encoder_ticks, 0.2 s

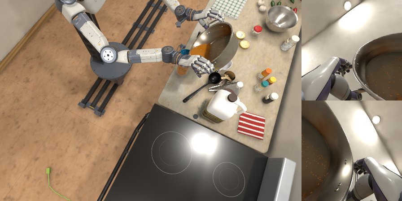R joints 58 24 -45 58 -59 -35 91, 867 -299 148, 87 -34 -35, 39 4 92, 81, tips 15 -1 125, 21 96 126, 4 93 127, -12 91 122, -27 92 108. L joints 62 7 -58 56 -61 -33 113, 846 6 146, 91 -19 -36, -37 -3 -93, 73, tips 15 -6 125, 21 -98 125, 4 -89 126, -12 -88 122, -27 -89 109. Torso joints 672. Base. Camera 759 -788 918, -12 30 -95, 93 36 0
2703,2316,1533,2711,1374,1644,3087,81,15,-1,125,21,96,126,4,93,127,-12,91,122,-27,92,108,2748,2125,1383,2687,1353,1669,3330,73,15,-6,125,21,-98,125,4,-89,126,-12,-88,122,-27,-89,109,672,0,0,2048

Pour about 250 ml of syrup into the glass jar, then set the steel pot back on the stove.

2700,2316,1536,2722,1381,1635,3080,66,20,38,125,20,66,125,4,79,125,-12,91,122,-27,92,108,2747,2129,1384,2699,1360,1666,3318,57,17,-42,122,20,-63,125,5,-74,125,-12,-88,122,-28,-90,109,673,0,0,2048
